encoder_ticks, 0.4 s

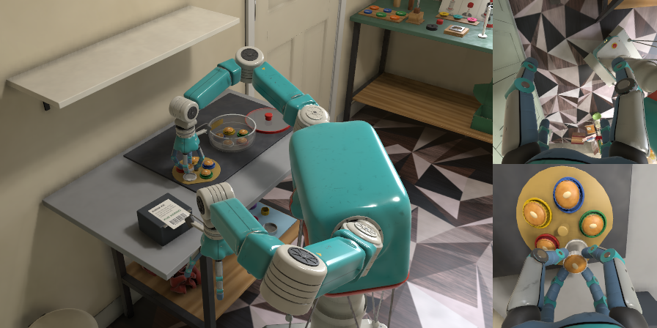R joints 103 82 -93 111 104 -79 -35, 456 -335 58, 0 -2 -100, 14 99 -1, 31, tips 0 -22 123, 22 0 123, 0 23 123, -23 0 123. L joints 124 77 -94 126 -62 81 -21, 372 227 145, 1 0 -100, 0 -100 0, 126, tips 0 73 123, 73 0 123, 0 -73 123, -73 0 123. Torso joints 257. Base. Camera 369 1126 1081, -6 -82 -57, -100 7 0
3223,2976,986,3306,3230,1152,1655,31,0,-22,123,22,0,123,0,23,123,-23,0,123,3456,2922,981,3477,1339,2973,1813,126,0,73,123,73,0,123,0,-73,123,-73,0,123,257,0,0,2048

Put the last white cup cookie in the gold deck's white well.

3222,2974,988,3305,3233,1153,1654,16,0,-17,121,16,0,121,0,17,121,-17,0,121,3456,2923,981,3477,1339,2973,1813,126,0,73,123,73,0,123,0,-73,123,-73,0,123,257,0,0,2048
